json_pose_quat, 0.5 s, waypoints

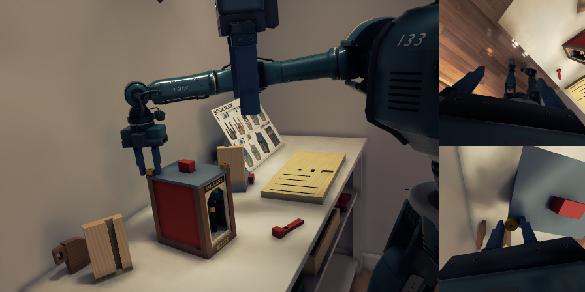R 638 -273 221, -1 0 -100, -98 21 1, 33. L 403 205 470, 0 0 -100, 0 -100 0, 110. Base. Camera 437 653 540, 1 -96 -28, -99 2 -11
{"right": {"position": [0.638, -0.273, 0.221], "rotation": [0.002, 0.630, -0.777, -0.002], "gripper": 0.033}, "left": {"position": [0.403, 0.205, 0.470], "rotation": [0.000, -1.000, -0.001, 0.000], "gripper": 0.110}, "base": [0.000, 0.000, 0.000]}

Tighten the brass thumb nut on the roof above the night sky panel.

{"right": {"rotation": [0.000, 0.956, -0.294, -0.004]}}
